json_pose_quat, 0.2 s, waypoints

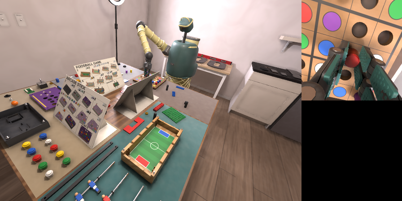R 649 -40 51, 1 1 -100, 26 -97 0, 22. Base. Camera 1702 946 667, -64 -52 -56, -69 71 13
{"arm": {"position": [0.649, -0.040, 0.051], "rotation": [0.003, -0.992, -0.130, -0.006], "gripper": 0.022}, "base": [0.000, 0.000, 0.000]}

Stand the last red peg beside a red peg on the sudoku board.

{"arm": {"rotation": [0.004, -0.992, -0.128, -0.005], "gripper": 0.031}}
